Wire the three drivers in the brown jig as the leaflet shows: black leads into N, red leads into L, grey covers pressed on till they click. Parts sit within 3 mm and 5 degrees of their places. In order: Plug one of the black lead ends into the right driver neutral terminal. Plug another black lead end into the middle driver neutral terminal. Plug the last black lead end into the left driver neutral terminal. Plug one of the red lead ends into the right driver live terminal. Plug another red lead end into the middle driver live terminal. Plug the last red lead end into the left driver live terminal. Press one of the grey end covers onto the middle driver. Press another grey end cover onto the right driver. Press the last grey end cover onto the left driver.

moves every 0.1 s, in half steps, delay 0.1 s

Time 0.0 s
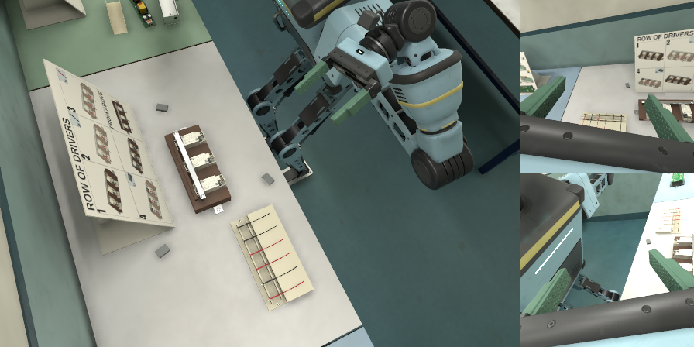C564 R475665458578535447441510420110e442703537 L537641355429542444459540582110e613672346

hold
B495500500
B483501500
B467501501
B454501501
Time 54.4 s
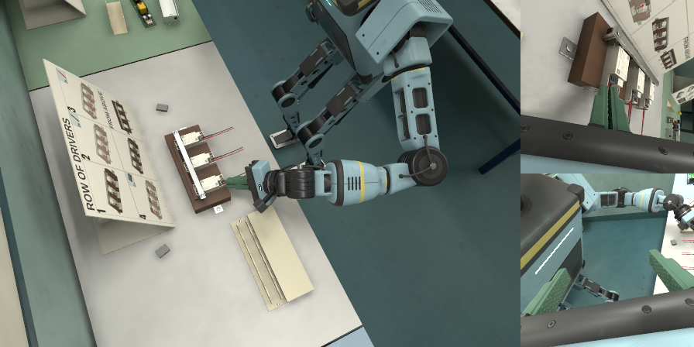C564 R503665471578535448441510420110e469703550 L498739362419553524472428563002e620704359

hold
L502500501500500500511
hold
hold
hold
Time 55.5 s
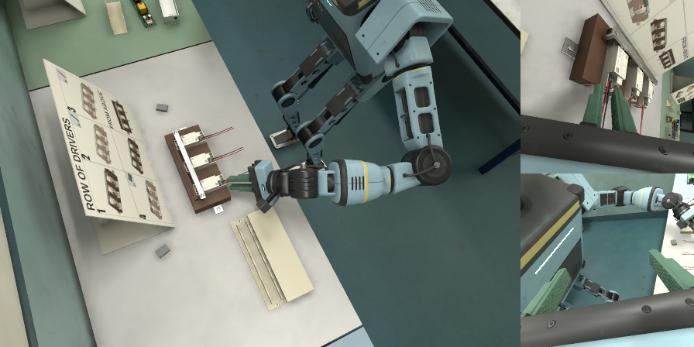C564 R503665471578535448441510420110e469703550 L500737361418553524472428564013e622702358

L522464496482502487500
L518470499476498482505
L524480506475496478500
L532490512478494475506
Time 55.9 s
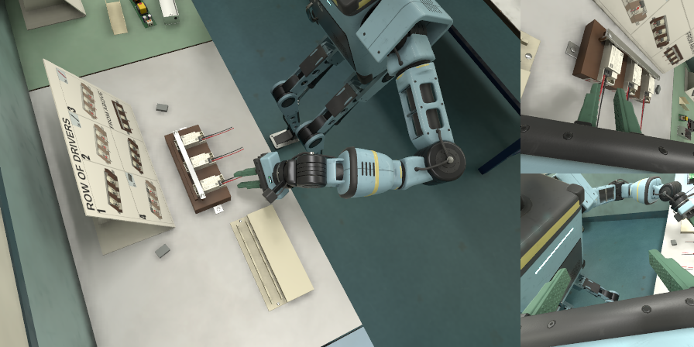C564 R503665471578535448441510420110e469703550 L505730361424563516466441573021e625694356

L535496515480492474500
L535498515482490474505
L536500517484490471500
L536500517485490471506
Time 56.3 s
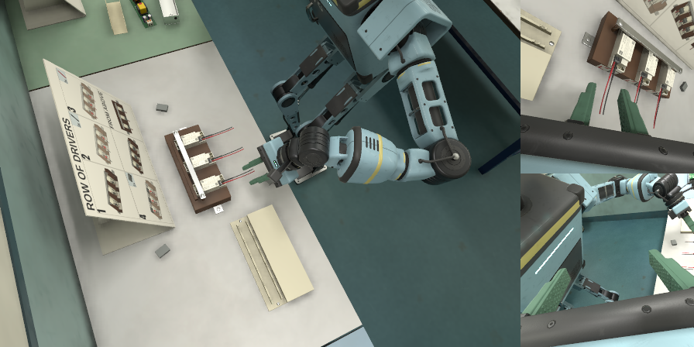C564 R503665471578535448441510420110e469703550 L513729363437578501452460578032e625690355

L536500517485488471500
L536502517487488470506
L536506517487486470500
L533514515490486472500e464512498
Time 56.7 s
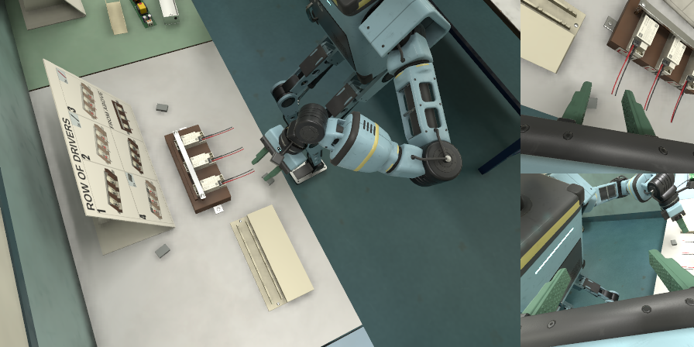C564 R503665471578535448441510420110e469703550 L521729367456589487439481577044e619692355

L527536513493490477500
L517554510496494485500
L510556506498498492500
L504546501499500496503
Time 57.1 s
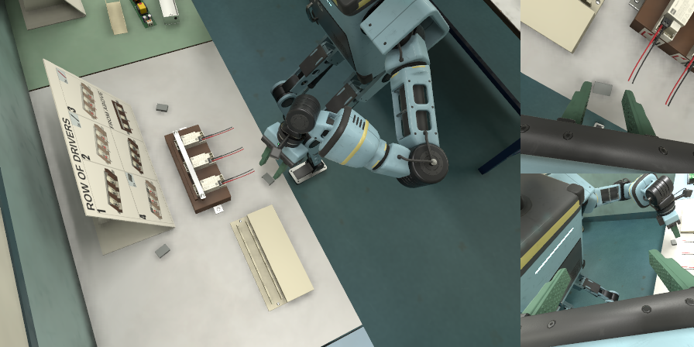C564 R503665471578535448441510420110e469703550 L527736369473594478431497572044e614696355

L500530500
L500518500
hold
hold
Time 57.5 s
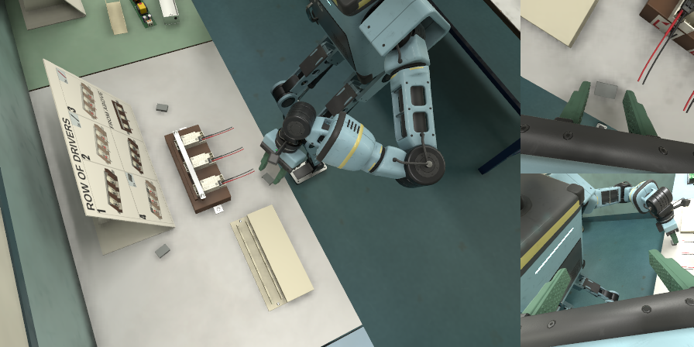C564 R503665471578535448441510420110e469703550 L527743370474594478431498572047e614698356

hold
L498510501499500502497
L500522500499502502495
L500522500
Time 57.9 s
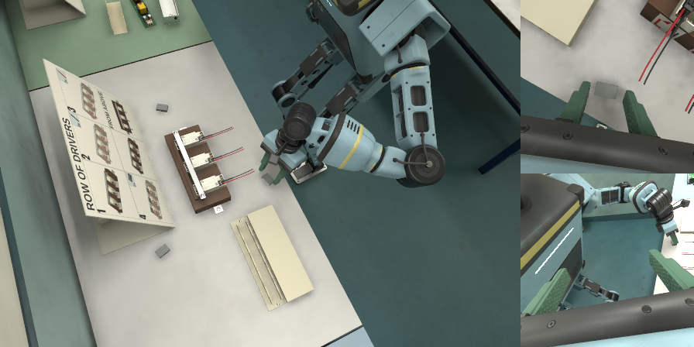C564 R503665471578535448441510420110e469703550 L527744370474594477431498572044e615699356

L500514500
L500508500
hold
hold
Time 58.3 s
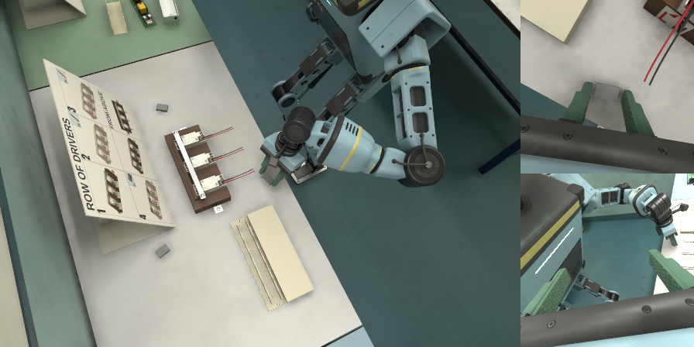C564 R503665471578535448441510420110e469703550 L527747370473594478431498573042e615700356

L500500500500500500460
L500500500500500500460
L500500500500500500467
hold
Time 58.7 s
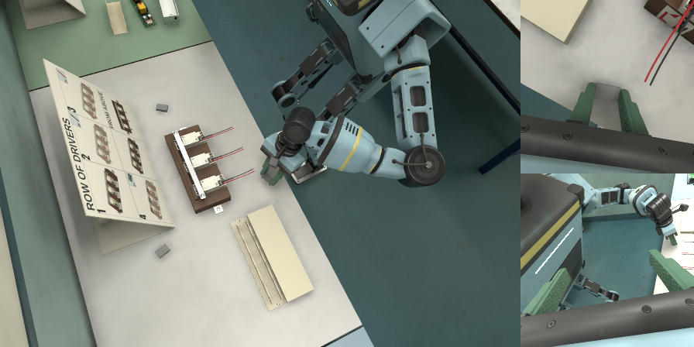C564 R503665471578535448441510420110e469703550 L527748370473594477431498573032e615700356

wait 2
L500490500
L500478500
L500458500
L494442502502502499500
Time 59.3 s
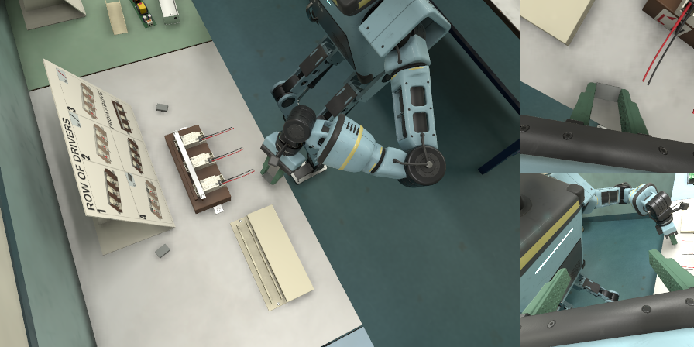C564 R503665471578535448441510420110e469703550 L527745370473594477431498573032e615699356

L471438508501508498500
L442446516501514498500
L419466523500518500500
L408484526500522500500
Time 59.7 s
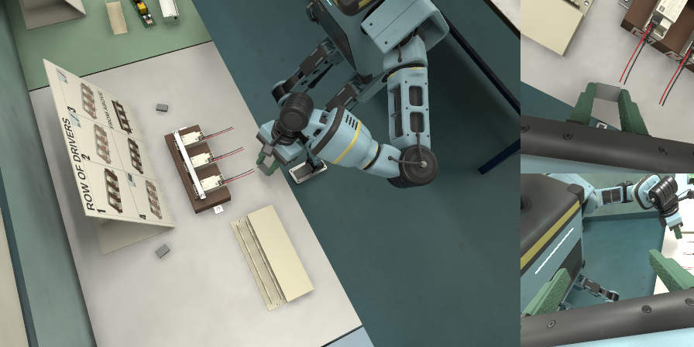C564 R503665471578535448441510420110e469703550 L519732372472594480437498578032e602700356

L404494529500522500500
L404496529501522502500
L412500525501520502500
L423504522501518502500
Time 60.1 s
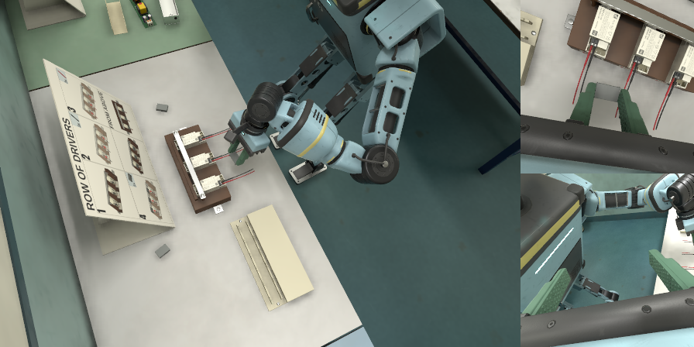C564 R503665471578535448441510420110e469703550 L498730378469594485451498587032e582704360

L442512516499514502500
L461516509499508502500
L480514504
L494510500
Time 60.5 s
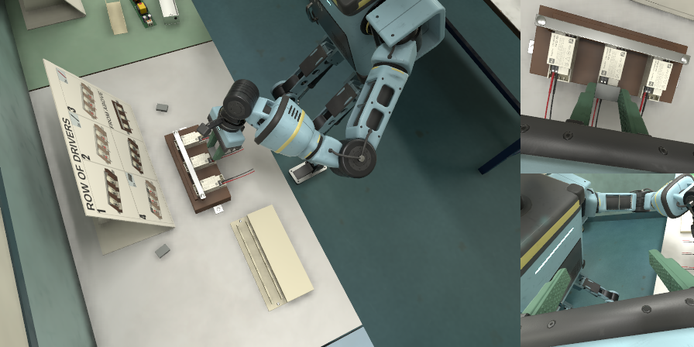C564 R503665471578535448441510420110e469703550 L486732381468594487459498591032e574705364

hold
hold
L500500500
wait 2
L499506498499502498500
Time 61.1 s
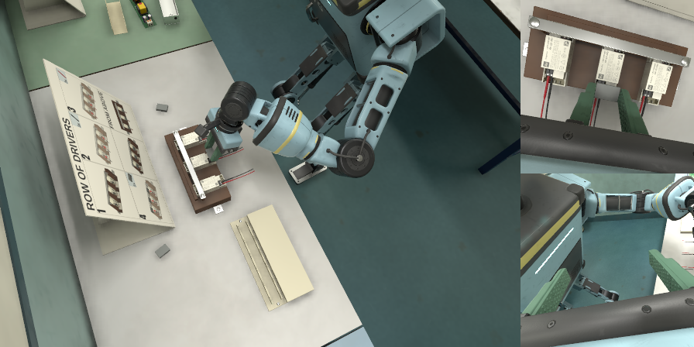C564 R503665471578535448441510420110e469703550 L486733381467594487459498591032e575705364

L499512498
L497514497499500498500
L495512497
L496516499
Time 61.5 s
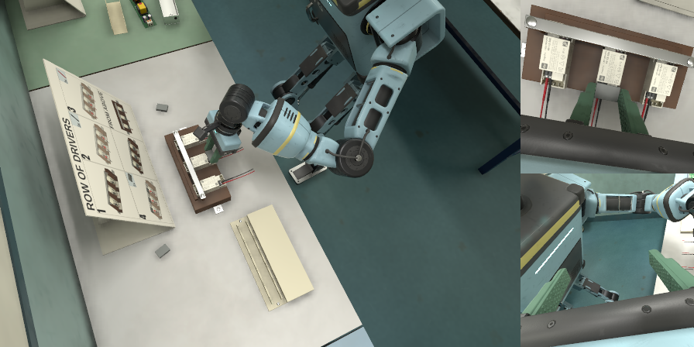C564 R503665471578535448441510420110e469703550 L485736380469594487459499591032e574706364

L496520501
L496526499
L496530499
L496530499
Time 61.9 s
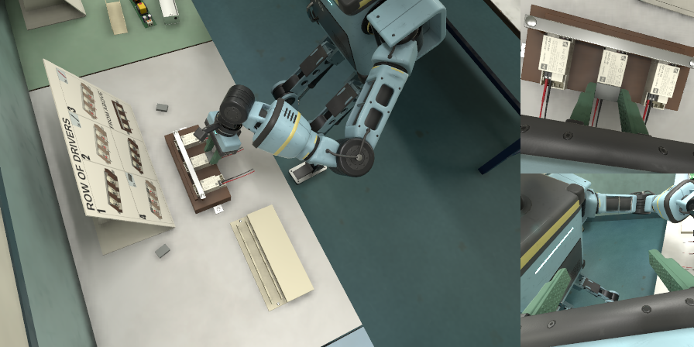C564 R504664471578535448441510420110e469703550 L486736380468594486459499591032e574706364

L496528499
L496520501
L498512501
L499506502
L501500502
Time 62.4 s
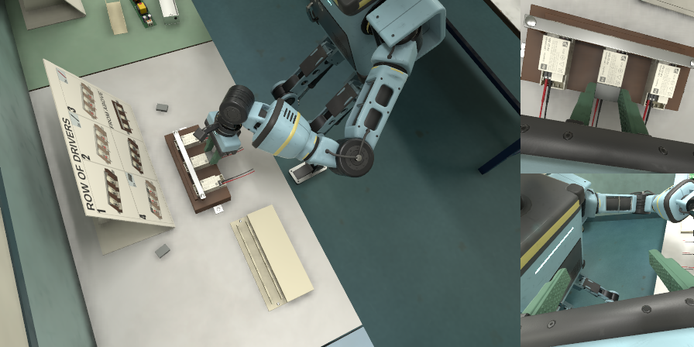C564 R503665471578535448441510420110e469703550 L485736380468594486459499591032e574706364

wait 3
L501498502
L501496502
hold
hold
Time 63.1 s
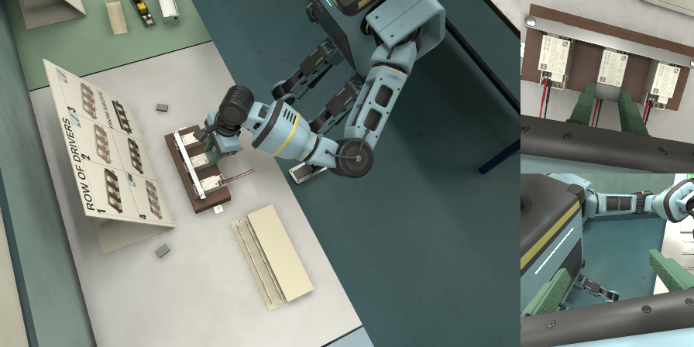C564 R503665471578535448441510420110e469703550 L485736380468594487459499591032e575706364

L501496502500502500514
hold
hold
L499500498
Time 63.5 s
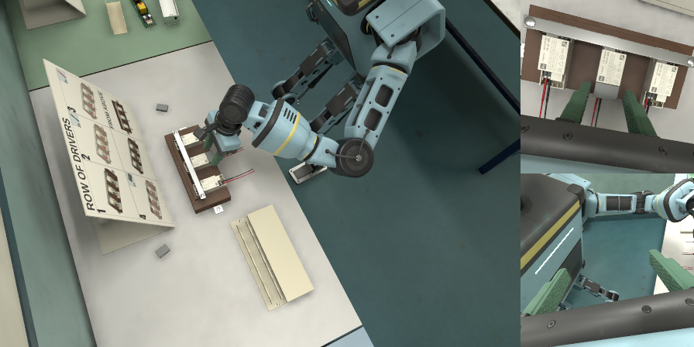C564 R503664471578535448441510420110e469703550 L486736380468594487460499592046e574706364

hold
hold
hold
L502490501
L507474502
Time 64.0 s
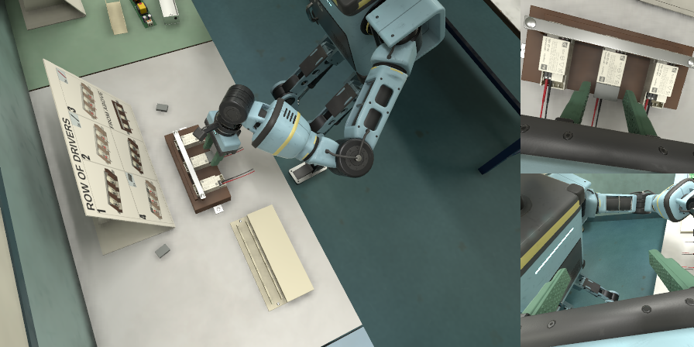C564 R503665471578535448441510420110e469703550 L485736380468594487460499592046e574706364

L512452505498498507500
L514438506495498512500
L512438507492500517500
L510450506492500517500
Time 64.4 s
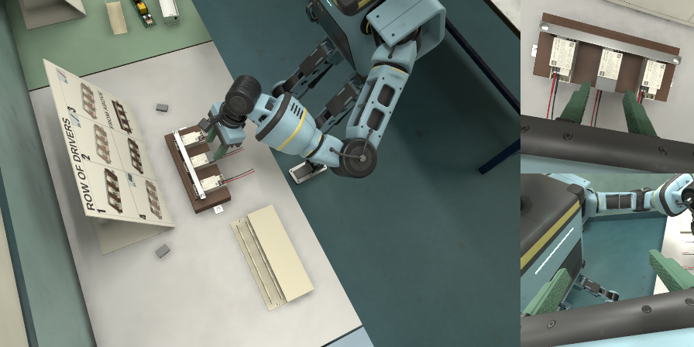C564 R503665471578535448441510420110e469703550 L488724381463591484459499591046e577702361

L507466504494500514500
L504478501496500509500
L502492499497500505500
L500498500
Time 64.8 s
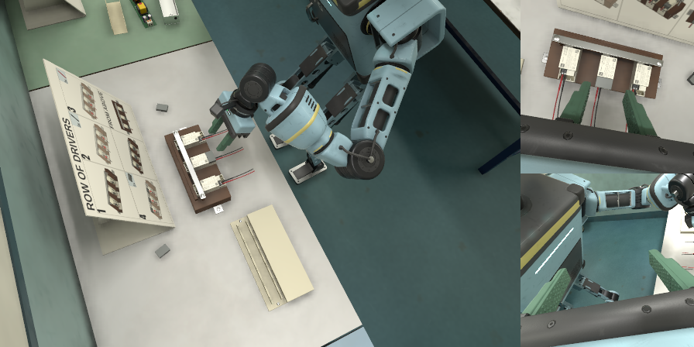C564 R503665471578535448441510420110e469703550 L490718382455587481460499591046e579701360

hold
hold
B500500496
B498501485
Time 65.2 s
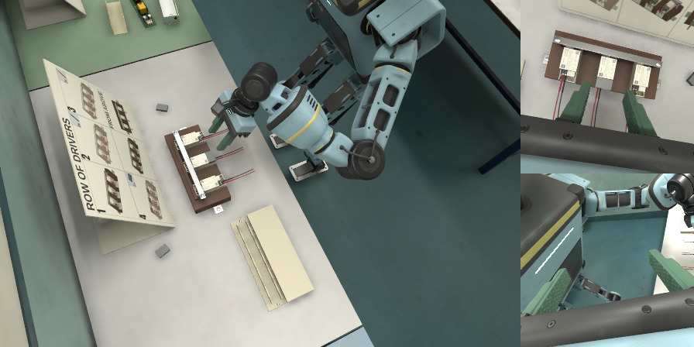C564 R503665471578535448441510420110e469703550 L490718382454586480460499591046e579701360

B496503469
B494504453
B493505442
B492506435
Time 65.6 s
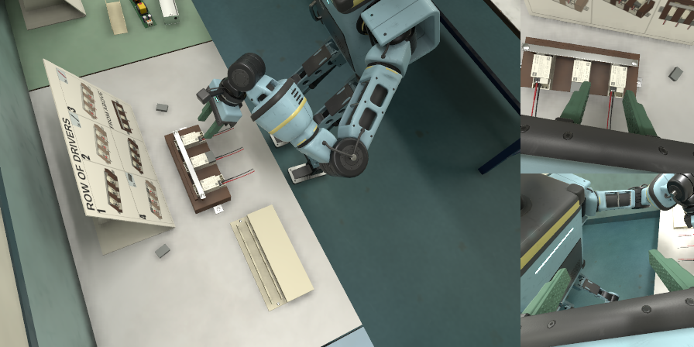C564 R503665480572535439433510427110e476703560 L480718394452586486470499595046e569701362

B492506432
B492505434
B492505440
B494504449
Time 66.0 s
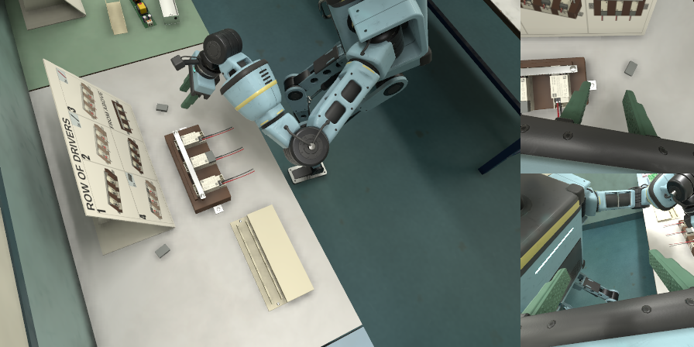C564 R506665499556535425418510443110e500703585 L464718420450587496492499600046e541701370

B496503463
B498502479
hold
hold
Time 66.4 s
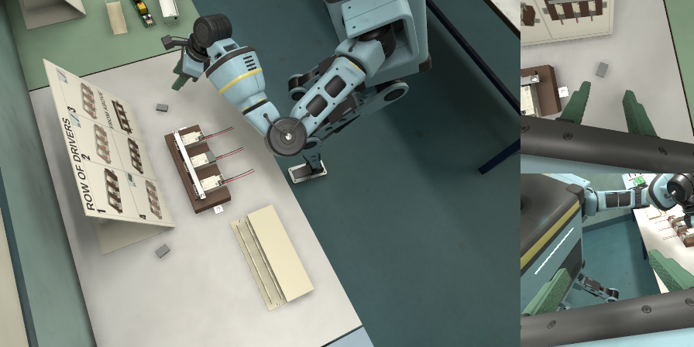C564 R508665506550535421414510450110e508703591 L460718430450587500499499600046e533701374

hold
hold
hold
L498502499499508498500
L496504499499516498503
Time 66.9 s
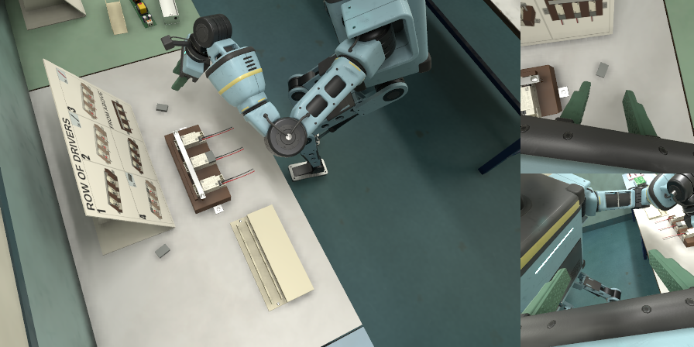C564 R507665505551535421414510449110e508703591 L460718429450586500499499600046e534701374

L491506498501526496500
L489512499500538492507
L485516498497552490500
L481518499497562488504
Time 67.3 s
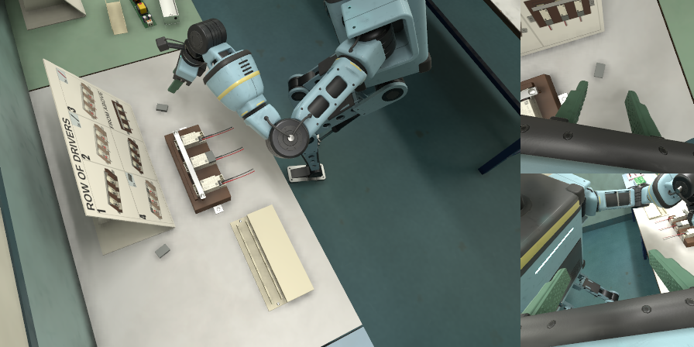C564 R508665505551535421414510450110e508703591 L459719429454588509519499598053e535700372

L479518500494568487500
L479520500493572490504
L481522499491572490500
L480520497490572493504
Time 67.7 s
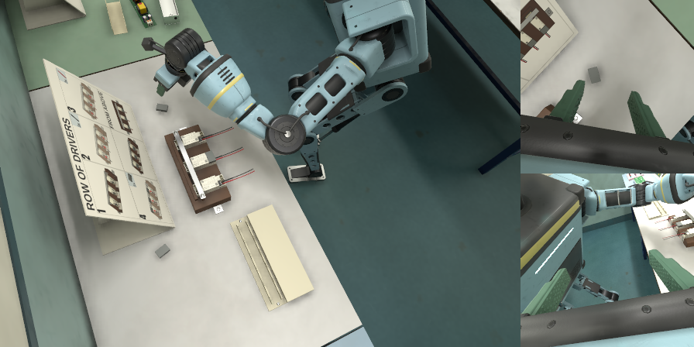C564 R508665505551535421414510450110e508703591 L454724429471593524564500577061e531698374

L480520497488572493500
L479522500488572495504
L479524500487570498500
L483528499487566498503
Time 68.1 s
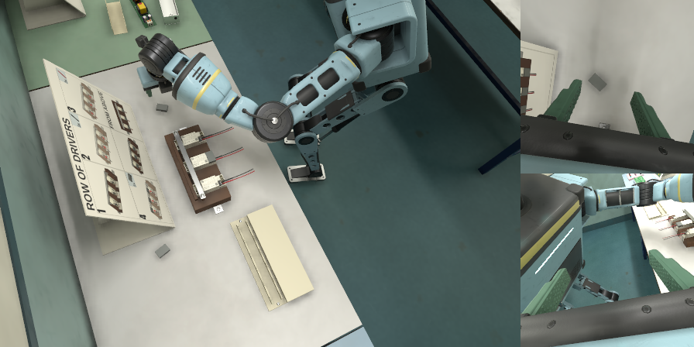C564 R508665505551535421414510450110e508703591 L449728428490596526595501533069e523695382

L485538498489558499500
L487548499492546502500
L491548498494528502500
L498544499496512501500
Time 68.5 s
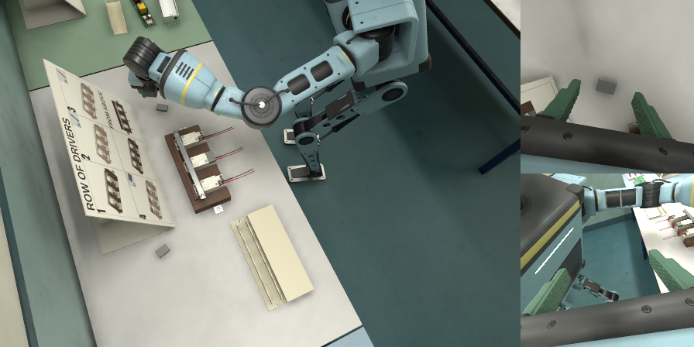C564 R507665505551535421414510450110e508703591 L446736428501598520599501490072e518694389

L500530500
L500516500
L500506500500500500500
hold
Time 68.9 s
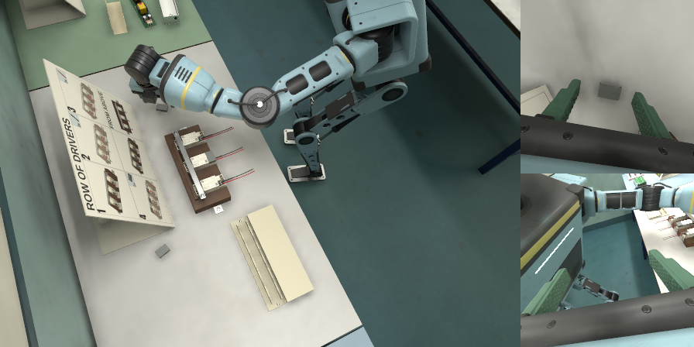C564 R508665505551535421414510450110e508703591 L445743428502598518599501484072e517696391

hold
L504512493500500500485
L508522485500498500470
L507522490
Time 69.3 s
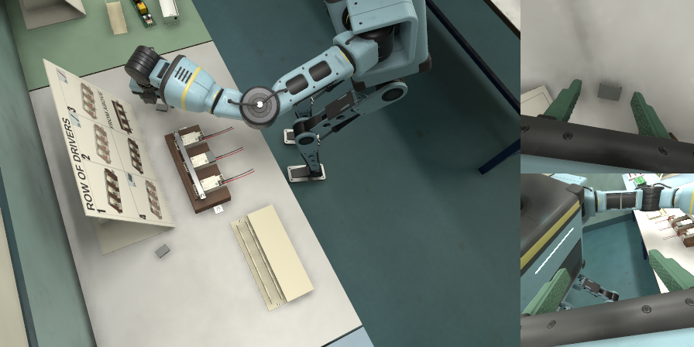C564 R508665505551535421414510450110e508703591 L446744427502598518599501484062e518696390

L501514498
L500508500
hold
hold
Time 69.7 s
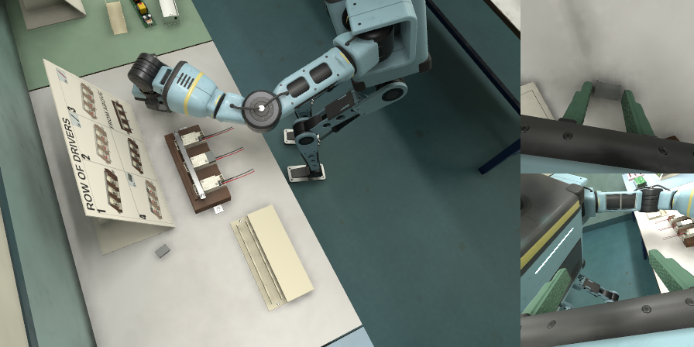C564 R507665505551535421414510450110e508703591 L446748426502598518599501485042e519698389

L500500500498500501460
L500500500498500501460
L500500500500500500460
hold
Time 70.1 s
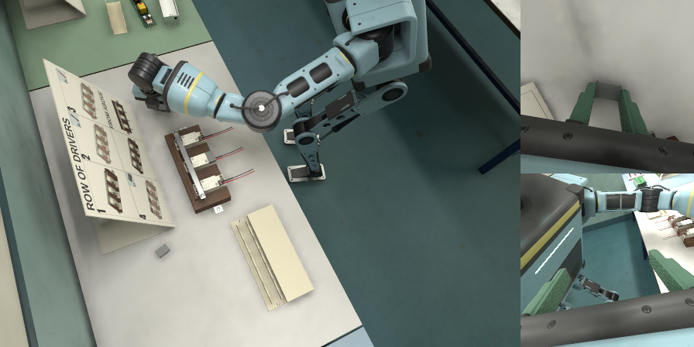C564 R508665505551535421414510450110e508703591 L447748426501598518599501485032e519698389

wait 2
L500490500
L498478501
L498454501
L502436499500494500500
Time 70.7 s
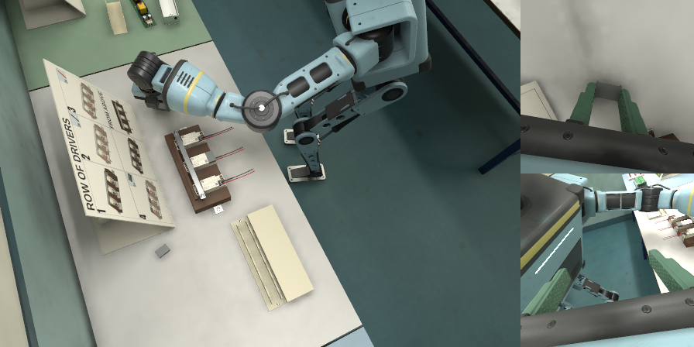C564 R507665505551535421414510450110e508703591 L446746426501598518599501485032e519697389

L513424488500470500500
L528428473500446500500
L538450464502428499500
L543480463501418498500
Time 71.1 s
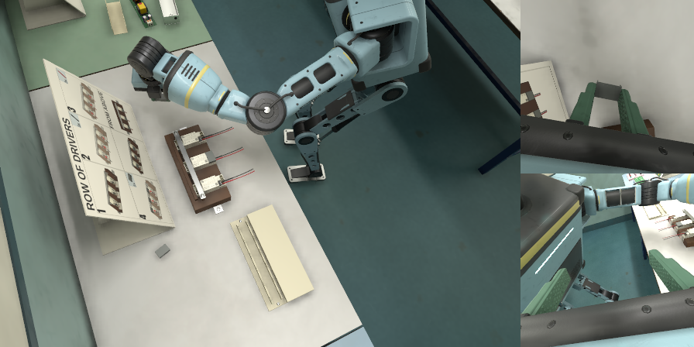C564 R507665505551535421414510450110e508703591 L449731423497598517600502507032e521692383

L545494462499414498500
L543496461499414498500
L545496460499414498500
L545496462499414498500
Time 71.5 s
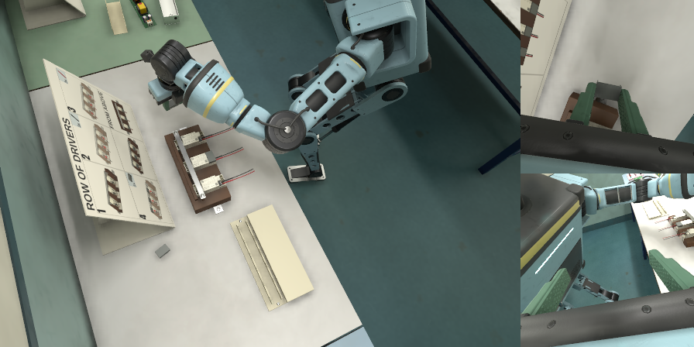C564 R507665505551535421414510450110e508703591 L460728414487598512571501571032e535694369

L545496462502414499500
L545496460502414499500
L543498463499416498500
L540498466499420498500
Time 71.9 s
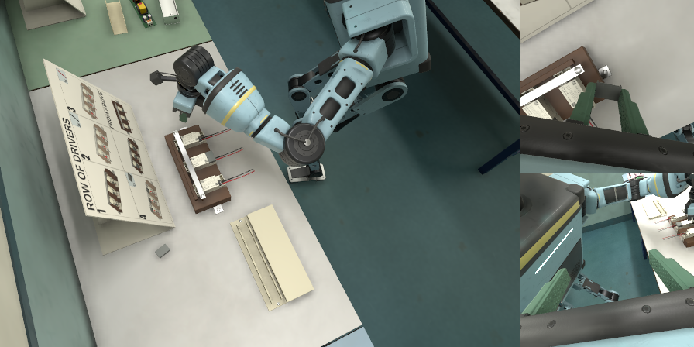C564 R508665505551535421414510450110e508703591 L471727405482598503513499599032e545694362

L535502469500432500500
L530506475500444500500
L518518482500462500500
L507528490500478500500
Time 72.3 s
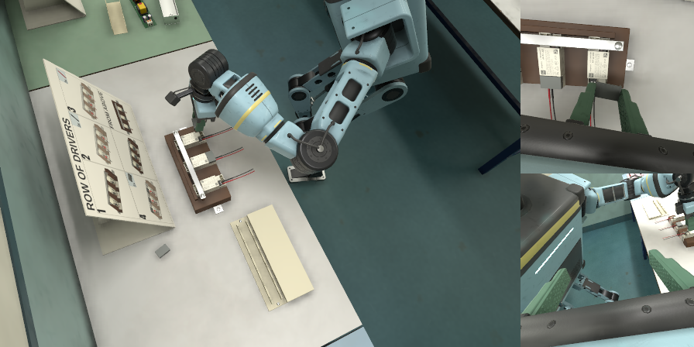C564 R508665505551535421414510450110e508703591 L477727400482598495469499595032e549694360

L501526496499490498500
L499514498
L500506500500500500500
L500502500
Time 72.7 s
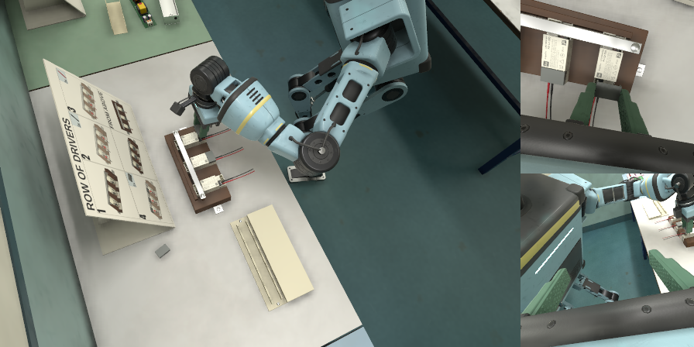C564 R507665505551535421414510450110e508703591 L478732398484598494459499591032e551695360

hold
hold
L503508497
L507516496
L505516496
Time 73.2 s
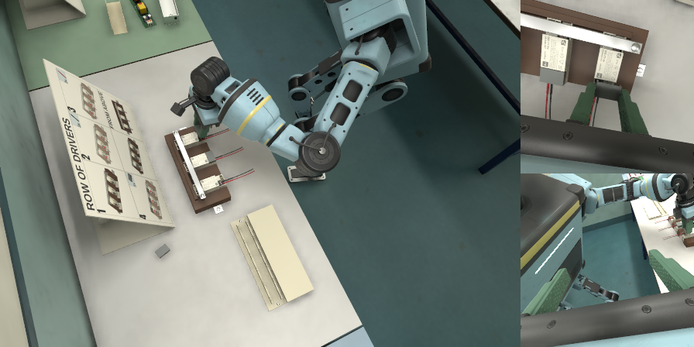C564 R507665505551535421414510450110e508703591 L478733398484598494460499591032e551695359

L499514498
L498512499
L496512499
L496514499
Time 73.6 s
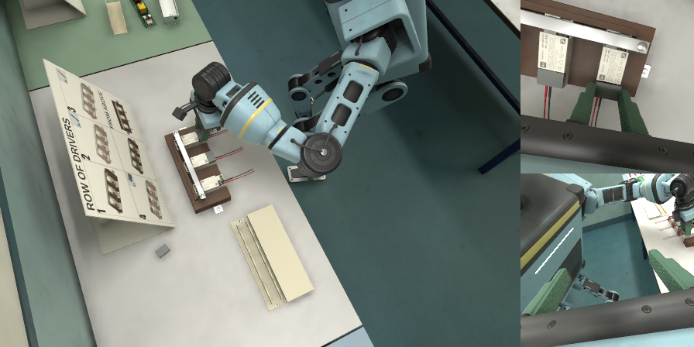C564 R508665505551535421414510450110e508703591 L479737398484599494460499591032e552696359

L495520497
L496520499
L495524497
L495526497
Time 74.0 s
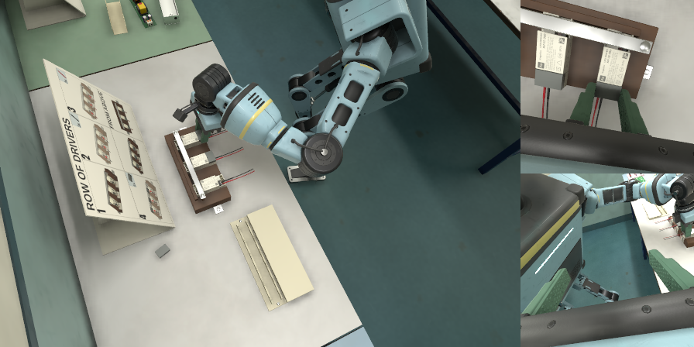C564 R508664506551535421414510449110e508703591 L479738397483598493459499591032e553697359

L493522498
L494516500
L496506499
L496500499
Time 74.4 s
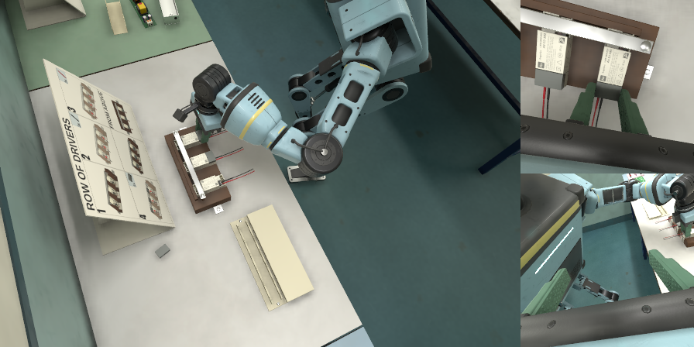C564 R508665505551535421414510450110e508703591 L479738397484598493460499591032e553697359

L498496499
L496494499
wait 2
L496494501501500502514
hold
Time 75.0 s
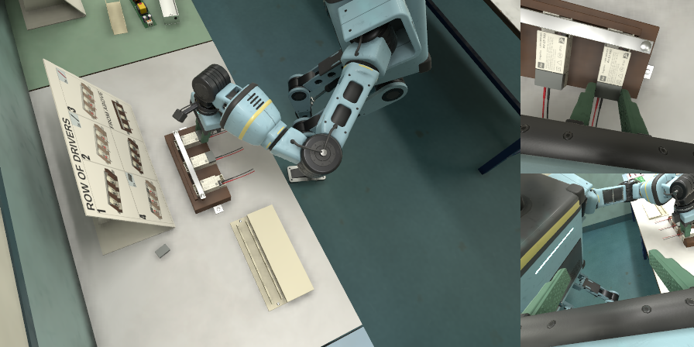C564 R508664505551535421414510450110e508703591 L479738397484599494460499591032e553697359

L500498500
hold
hold
hold
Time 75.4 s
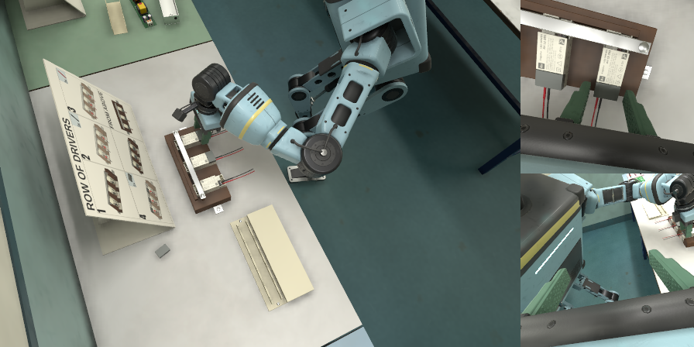C564 R508665505551535421414510450110e508703591 L479737397483598494460499591046e553696359

L502488501
L505476503
L509460504497502505500
L512450505494506510500
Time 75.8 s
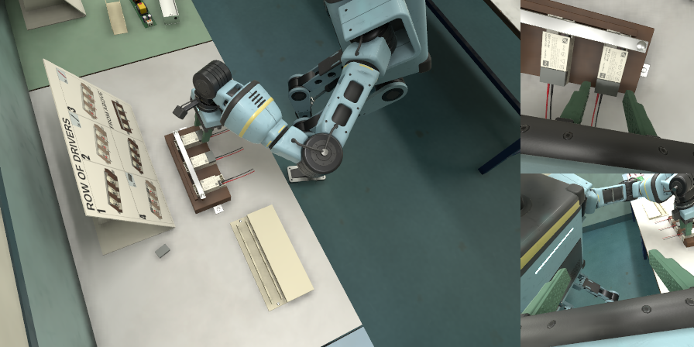C564 R507665505551535421414510450110e508703591 L480734398483598494460499592046e553696359

L510450506492510517500
L507460504492512523500
L505468503491512526500
L504472501491512526500
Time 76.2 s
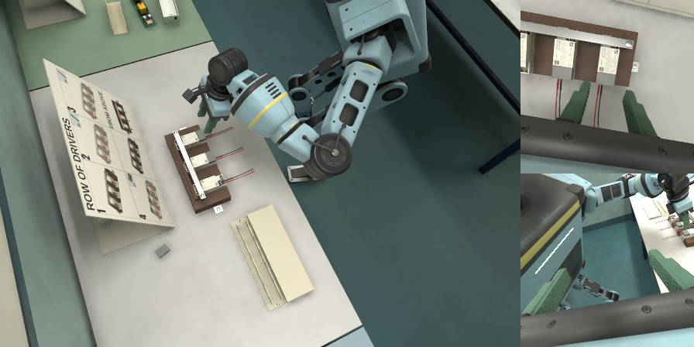C564 R507665505551535421414510449110e508703591 L482724399468594490467499594046e556692356

L502478501493512521500
L502484501494510516500
L501488502498506513500
L500490500498504509500
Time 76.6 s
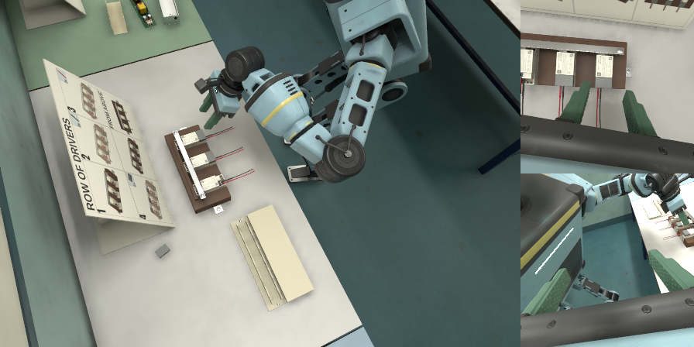C564 R508665505551535421414510450110e508703591 L482719399454588488474500597046e562689353

L500496500499502504500
L500498500
L500500500
hold
hold
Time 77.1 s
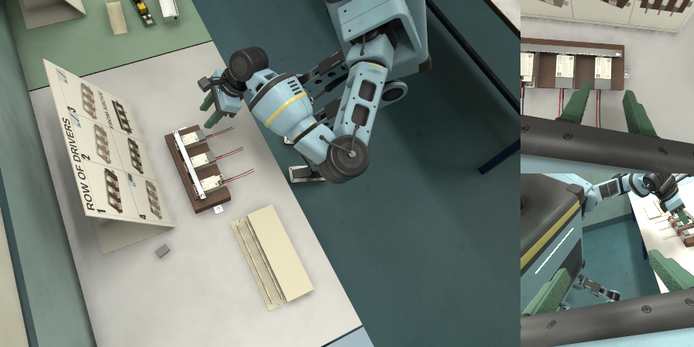C564 R508665505551535421414510450110e508703591 L483718399451586488476499597046e564688352

B499503498
B496507495
B493513491
B490518488
B488523484
